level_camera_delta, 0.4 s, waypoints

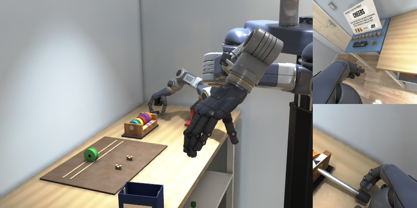R -16 642 2045, -16 98 -11, -90 -10 42, 39, tips 15 20 124, 24 73 125, 6 74 125, -10 40 66, -21 39 60. L 112 343 842, 0 100 0, 92 0 39, 96, tips 15 12 123, 21 -106 124, 4 -106 125, -13 -107 122, -28 -104 102. Base. Camera 682, -1 28 96, 100 3 0

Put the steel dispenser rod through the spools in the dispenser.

R501500503500500500495t500504500i500496500m500496500r500500500l500500500 L500500500500500500500 B500500500
